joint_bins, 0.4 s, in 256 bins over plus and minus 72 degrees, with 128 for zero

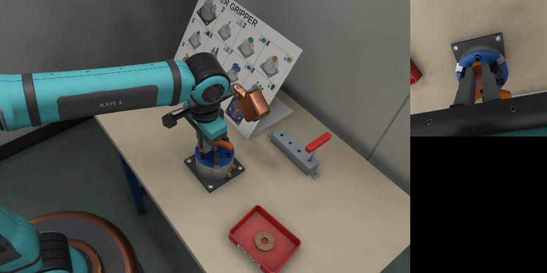R joints 4 -9 111 0 79 -14, 556 -32 127, 0 0 -100, -17 98 0, 12. Camera 324 -507 840, 27 55 -79, 90 -44 0

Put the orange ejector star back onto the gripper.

128 128 129 128 127 128 0
